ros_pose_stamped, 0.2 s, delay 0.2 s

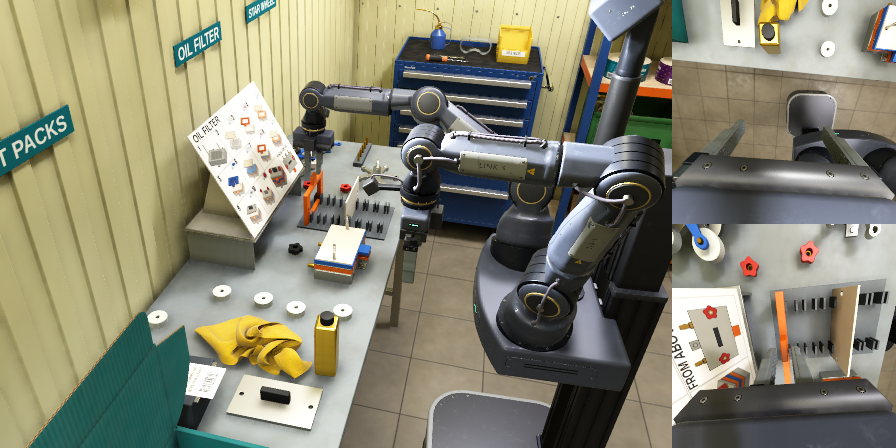R 657 -305 151, 1 0 -100, -100 8 -1, 21. L 341 280 291, 0 0 -100, -6 -100 0, 110. Base. Camera 337 1165 918, 14 -83 -54, -98 -18 2
right_pose: {position: {x: 0.6574, y: -0.3047, z: 0.1505}, orientation: {x: -0.679, y: 0.734, z: -0.002, w: 0.003}}
right_gripper: {position: 0.0206}
left_pose: {position: {x: 0.3406, y: 0.2799, z: 0.2910}, orientation: {x: 0.999, y: -0.032, z: 0.000, w: 0.002}}
left_gripper: {position: 0.1100}
base: {forward: 0.0000, left: 0.0000, turn_left: 0.000}

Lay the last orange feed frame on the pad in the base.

right_pose: {position: {x: 0.6566, y: -0.3041, z: 0.1239}, orientation: {x: -0.683, y: 0.731, z: -0.002, w: -0.001}}
left_pose: {position: {x: 0.3406, y: 0.2798, z: 0.2911}, orientation: {x: 0.999, y: -0.032, z: 0.000, w: 0.002}}
base: {forward: -0.0001, left: 0.0001, turn_left: 0.000}
